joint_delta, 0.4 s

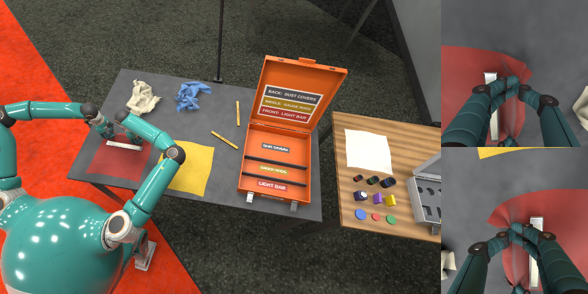R joints 123 53 -75 95 94 -91 -111, 549 -77 42, 8 -1 -100, -100 -1 -8, 0, tips 0 -5 145, 12 2 147, -12 3 147. L joints 146 53 -110 96 -68 68 66, 548 82 42, 9 0 -100, 100 2 9, 0, tips 0 3 145, 12 -1 145, -12 -4 146. Torso joints 316. Base. Camera 38 -569 1124, 46 5 -89, 19 -98 5

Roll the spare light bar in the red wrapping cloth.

R505519505548483506535500t500525485i500479488m500480489 L523514493549470486546501t500475484i500517491m500519490 B500500500
